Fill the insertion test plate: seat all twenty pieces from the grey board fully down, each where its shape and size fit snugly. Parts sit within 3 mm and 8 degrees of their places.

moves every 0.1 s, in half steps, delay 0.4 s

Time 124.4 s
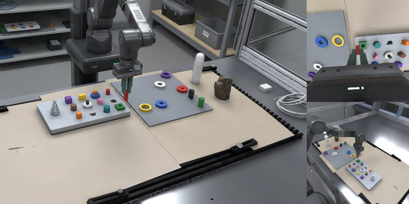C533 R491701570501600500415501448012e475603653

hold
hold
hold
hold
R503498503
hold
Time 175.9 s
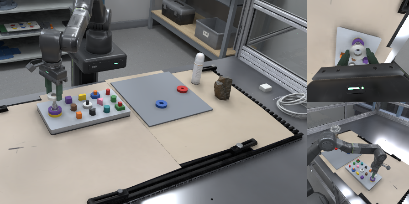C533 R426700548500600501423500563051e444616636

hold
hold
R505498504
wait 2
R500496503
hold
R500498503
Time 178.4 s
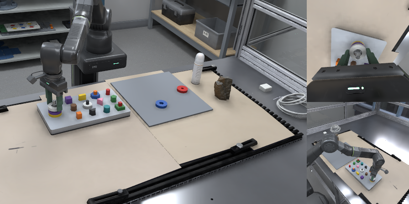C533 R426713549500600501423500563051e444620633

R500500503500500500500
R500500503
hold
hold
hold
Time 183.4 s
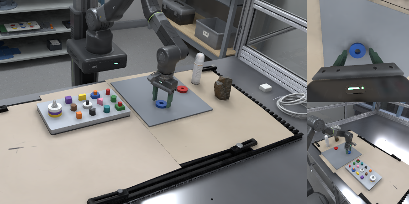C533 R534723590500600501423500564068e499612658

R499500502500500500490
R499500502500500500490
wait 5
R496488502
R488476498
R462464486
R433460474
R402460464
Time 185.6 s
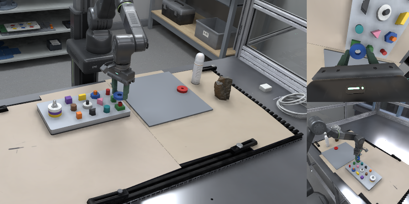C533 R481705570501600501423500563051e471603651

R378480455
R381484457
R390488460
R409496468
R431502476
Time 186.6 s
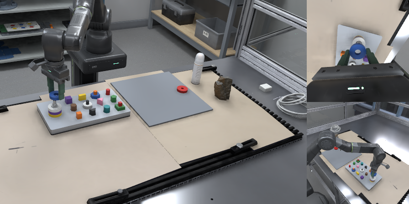C533 R427700549501600501423500563051e445615636

hold
hold
hold
R502498504
R505498504
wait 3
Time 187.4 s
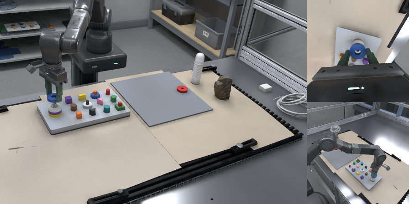C533 R426701549500600501423500563051e444616636

R499508504
R499518504
R499522504
R500518503
R500512503
R500508503
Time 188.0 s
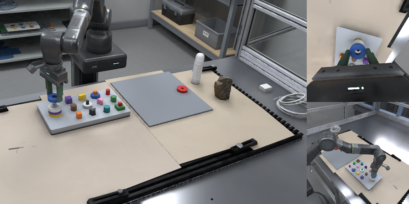C533 R427702549500600500423500563051e445616636

R500506503
R502506501
R502510501
R500516503
hold
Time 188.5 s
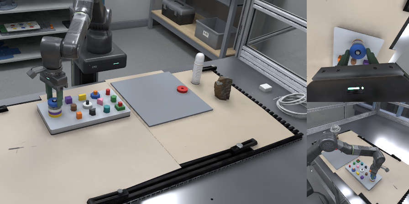C533 R426707549500600501423500563051e445617635

R500502503
hold
hold
R500500503499500502510
hold
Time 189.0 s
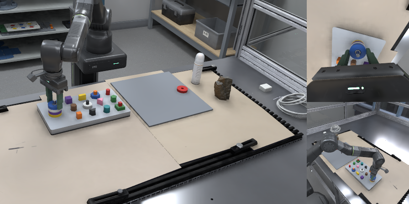C533 R426710549500600500423500563051e444618634

hold
hold
hold
hold
hold
hold
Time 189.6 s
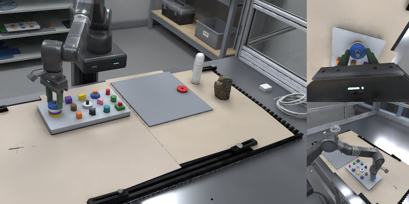C533 R426710549500600500423500563061e445618634

R502484501
R505470504500500500507
R520468514500498500500
R541478526500494500500
R570486544500488500500
R597490559500486500500
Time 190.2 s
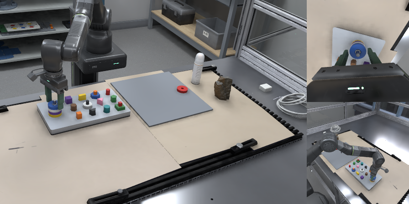C533 R427707549500600500423500563061e445617635

R609494566500484500500
R612498569500482500500
R612500569500482500500
R612502569501484498500
R612504569501484498500
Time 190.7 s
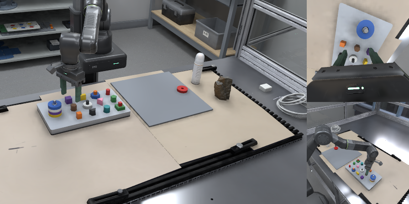C533 R446704561499600500417500555068e454606645

R612504569500482500500
R612506569500482500500
R612506569500484497500
R612508569501484498500
R612508569500482500500
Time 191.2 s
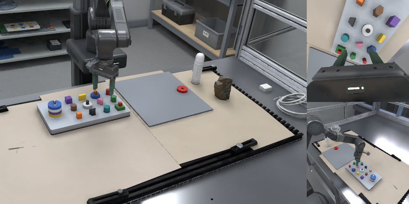C533 R476705578499600500409499541068e468597657

R611510567500482500500
R611510567501484498500
R611510567501484498500
R611512567501482498500
R611514567500482497500
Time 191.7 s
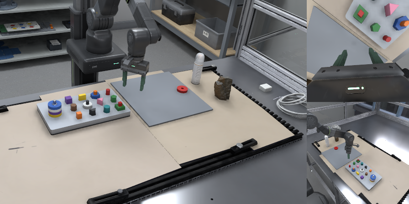C533 R507708596499600500403499526068e481595667

R609516566498482499500
R608516565500484500500
R602518562501484498500
R585518554501486498500
R569516542500490497500
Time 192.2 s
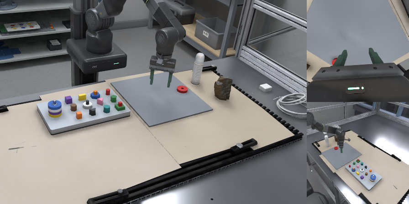C533 R537712614500600500401500510068e496597676

R545516527500494497500
R524514515500496500500
R508508506
hold
hold
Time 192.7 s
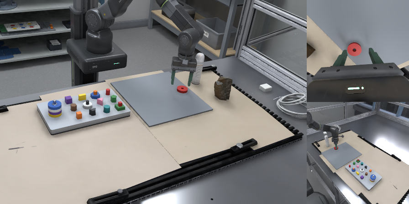C533 R558716626500600500400500499068e507602681

hold
hold
R496498499
R494498498
hold
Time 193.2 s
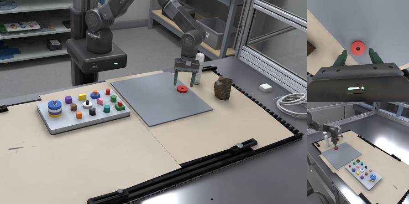C533 R559718627500600500400500498068e509603681

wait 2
R497510500
R497520500500500497500
R499524502
R499520502500500500460
R499514502500500500460
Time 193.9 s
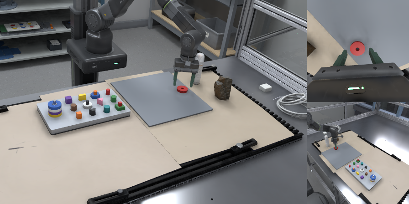C533 R559718627500600500400500498068e509603680

R497506500500500500460
R496500502500500500460
R497500500500500500490
R497500500500500500490
R497500500500500500490
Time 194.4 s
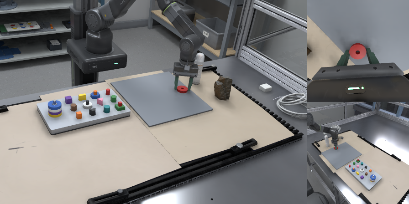C533 R559723627500600500400500498051e510605679

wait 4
R496488499
R490478497
R467468483
R439468467
R412466449
R396468441
R390470435
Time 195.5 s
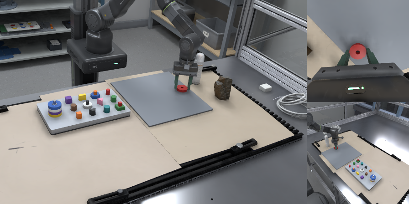C533 R557720626500600500400500498051e508603679

R387472436
R387474436
R387476436
R388476434
R388478434
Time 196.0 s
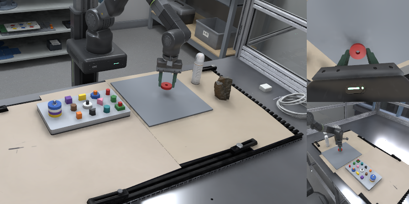C533 R533712611501600500400501498051e492596673

R388478437
R388478437
R387480436
R388482434
R388482434
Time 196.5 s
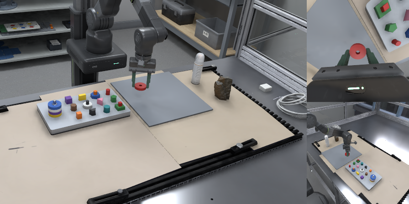C533 R503707594501600500400501498051e478594665

R388482437499502502500
R388484437
R388484437
R388486434
R390488435
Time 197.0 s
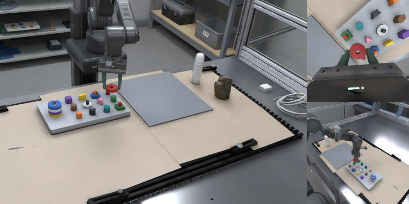C533 R473702576501600500400501498051e464598655

R394490439
R400492445
R418498454
R439504467
R467512483
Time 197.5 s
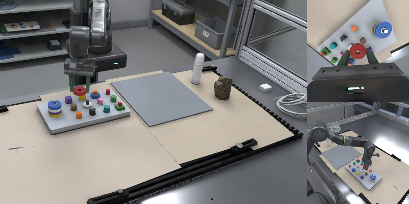C533 R443698558500600500400500499051e451607643

R488514495
R497510500
hold
hold
hold
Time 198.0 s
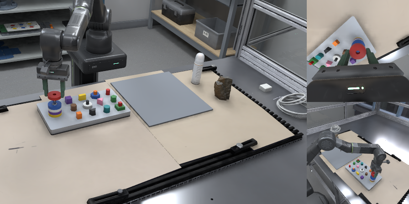C533 R426700549500600500400500499051e444615636

hold
hold
R503496505
R506496505
hold
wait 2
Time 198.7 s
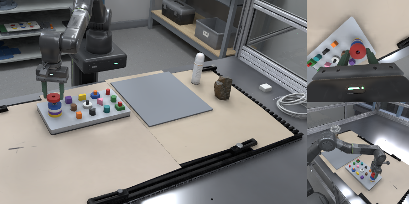C533 R426701549500600500400500499051e444615636

R499502504
R499506504498500499500
R500508503
R500506503
R500506503
R500506503
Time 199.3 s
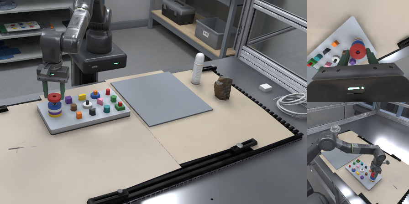C533 R426701549500600500400500499051e444615636

R502508501
R502512501
R500514503
R500512503
R500506503
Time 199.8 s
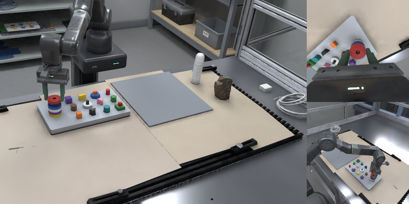C533 R426704549501600499400501499051e444616636

hold
hold
hold
R500500503500500500510
hold
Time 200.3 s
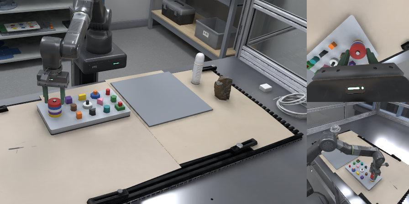C533 R426707549501600499400501499051e444617635

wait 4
R502480504
R502462510500500500540
R502434528500500500540
R503412549500500500528
R504402566
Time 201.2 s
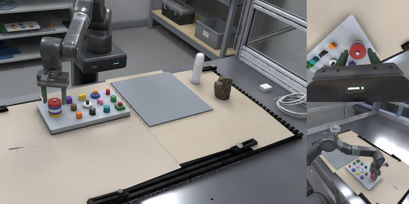C533 R426707549501600500400501499061e444616635

R505410575
R506428570
R505450559
R503478539
R501498524
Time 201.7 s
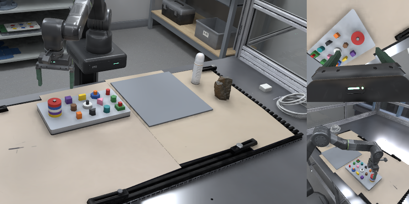C533 R427687560501600499400501499110e445600650

R501504511
hold
hold
hold
hold
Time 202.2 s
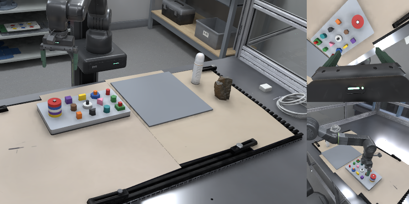C533 R428679571501600499400501499110e445594658

hold
hold
hold
hold
hold
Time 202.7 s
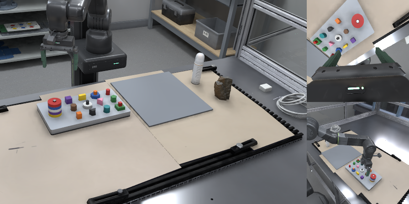C533 R428679571501600500400501499110e445594658

hold
hold
hold
hold
hold
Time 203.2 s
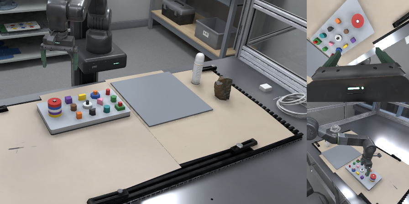C533 R428679571501600500400501499110e445594658

done
